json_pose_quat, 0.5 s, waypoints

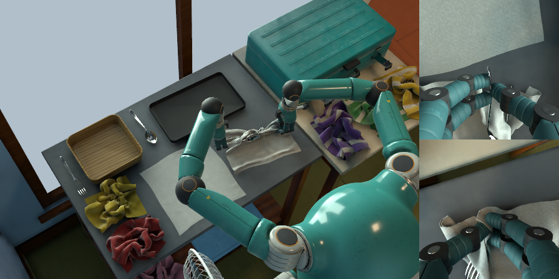R 533 -135 798, -2 2 -100, -98 19 2, 0, tips 0 -7 146, 12 4 147, -12 3 147. L 587 117 830, -7 -14 -99, 94 -33 -2, 0, tips 0 9 145, 12 -5 145, -12 -4 145. Base. Camera -211 707 2466, 43 -29 -85, -53 -85 2
{"right": {"position": [0.533, -0.135, 0.798], "rotation": [0.002, 0.637, -0.771, -0.014], "gripper": 0.000, "thumb": [0.000, -0.007, 0.146], "index": [0.012, 0.004, 0.147], "middle": [-0.012, 0.003, 0.147]}, "left": {"position": [0.587, 0.117, 0.830], "rotation": [0.036, 0.813, 0.578, -0.068], "gripper": 0.000, "thumb": [0.000, 0.009, 0.145], "index": [0.012, -0.005, 0.145], "middle": [-0.012, -0.004, 0.145]}, "base": [0.000, 0.000, 0.000]}

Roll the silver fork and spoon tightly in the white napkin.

{"right": {"thumb": [0.000, 0.019, 0.129], "index": [0.012, -0.017, 0.135], "middle": [-0.012, -0.020, 0.135]}, "left": {"thumb": [0.000, -0.015, 0.130], "index": [0.012, 0.015, 0.134], "middle": [-0.012, 0.019, 0.131]}}
